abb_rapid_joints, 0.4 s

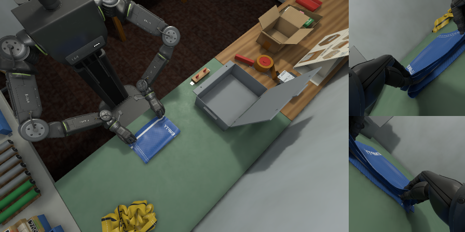R joints 61 37 -118 102 -28 -64 119, 510 -104 18, 49 9 -87, 85 15 50, 0, tips 12 33 106, 18 44 106, 4 42 108, -11 38 103, -23 40 92. L joints 64 35 -119 105 -24 -68 117, 505 89 32, 49 -8 -87, -85 15 -50, 0, tips 12 -32 106, 16 -42 105, 3 -42 106, -11 -38 102, -23 -40 92. Torso joints 780. Base. Camera 821 -70 951, -26 23 -94, 67 74 -1
T_ROB_R: MoveAbsJ [61.5,36.8,-117.8,102.1,-27.6,-64.0,118.8], vmax, fine, tool0;
T_ROB_R: g_MoveTo 0.0;
T_ROB_R: Set_thumb [12.3,33.3,106.0];
T_ROB_R: Set_index [17.6,44.2,106.1];
T_ROB_R: Set_middle [3.7,42.0,107.7];
T_ROB_R: Set_ring [-10.7,38.2,102.6];
T_ROB_R: Set_little [-23.2,39.8,91.9];
T_ROB_L: MoveAbsJ [63.7,34.8,-118.9,104.9,-24.2,-68.1,117.3], vmax, fine, tool0;
T_ROB_L: g_MoveTo 0.0;
T_ROB_L: Set_thumb [11.9,-31.8,105.7];
T_ROB_L: Set_index [16.1,-42.3,105.4];
T_ROB_L: Set_middle [3.2,-41.8,105.6];
T_ROB_L: Set_ring [-10.8,-38.1,101.8];
T_ROB_L: Set_little [-23.5,-40.4,92.1];
Set_torso [780.4];
Set_base [0.0,0.0,0.0];

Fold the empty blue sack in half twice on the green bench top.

T_ROB_R: MoveAbsJ [61.8,37.0,-117.7,102.3,-27.2,-63.8,118.5], vmax, fine, tool0;
T_ROB_R: Set_thumb [13.3,40.3,104.0];
T_ROB_R: Set_index [17.6,43.2,105.1];
T_ROB_R: Set_middle [3.7,44.0,105.7];
T_ROB_R: Set_ring [-11.7,46.1,103.6];
T_ROB_R: Set_little [-24.2,44.8,91.8];
T_ROB_L: MoveAbsJ [64.1,34.7,-118.9,105.2,-23.8,-68.2,117.0], vmax, fine, tool0;
T_ROB_L: Set_thumb [12.9,-37.8,102.7];
T_ROB_L: Set_index [17.1,-43.2,105.4];
T_ROB_L: Set_middle [3.3,-45.8,104.6];
T_ROB_L: Set_ring [-10.8,-45.1,102.8];
T_ROB_L: Set_little [-24.5,-45.4,92.1];
Set_base [-0.1,0.0,0.0];
